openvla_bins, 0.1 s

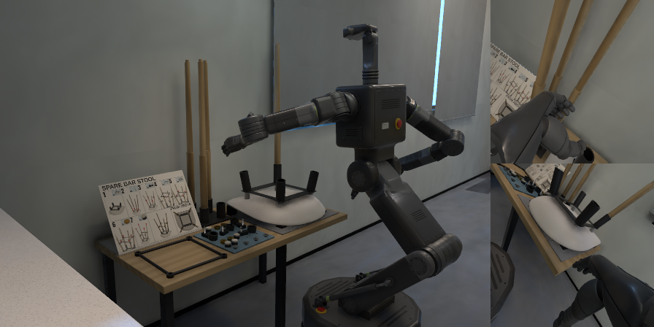R 615 187 2173, -16 95 26, -94 -23 25, 96, tips 15 -12 123, 21 106 124, 4 106 125, -13 107 122, -28 104 102. L -48 -78 2035, 6 31 95, 100 -6 -4, 58, tips 15 -10 124, 21 -83 126, 4 -84 125, -12 -84 122, -28 -86 109. Base. Camera 1266, 0 -98 -21

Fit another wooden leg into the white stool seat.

128 128 128 128 128 128 255 128 128 128 128 128 128 128 128 128 128 128 128 128 128 128 116 133 115 129 119 128 154 128 128 128 128 128 128 128 128 128 128 128 128 128 128 128 128 128 128
